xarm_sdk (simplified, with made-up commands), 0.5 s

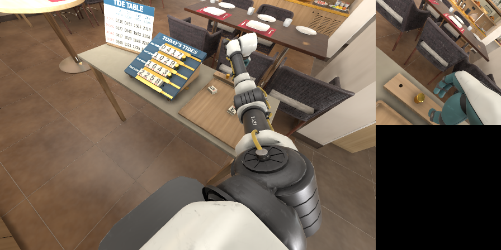R 460 -767 81, -1 1 -100, 35 -94 -1, 32, tips 15 23 124, 23 70 125, 6 70 125, -10 40 66, -21 40 59. Base. Head -40 50. Camera 118 -55 531, 38 -41 -83, -64 -77 9
arm.set_servo_cartesian([460.1, -767.0, 81.0, -179.4, 0.3, 20.8])
arm.set_gripper_position(283)
arm.move_thumb(15.4, 23.2, 124.0)
arm.move_index(23.2, 70.4, 125.1)
arm.move_middle(6.3, 70.0, 125.5)
arm.move_ring(-9.7, 40.0, 65.7)
arm.move_little(-21.1, 39.6, 59.3)
base.move(0.0, 0.0, 0.0)
head.move(-40.0, 50.0)

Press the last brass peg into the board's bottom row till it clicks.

arm.set_servo_cartesian([487.5, -761.1, 78.7, -180.1, 0.2, 29.9])
arm.move_thumb(15.5, 22.6, 124.0)
arm.move_index(23.2, 70.3, 125.1)
arm.move_middle(6.3, 70.2, 125.5)
arm.move_little(-21.7, 39.7, 59.3)
base.move(0.2, 0.1, 0.0)
head.move(-39.8, 49.9)
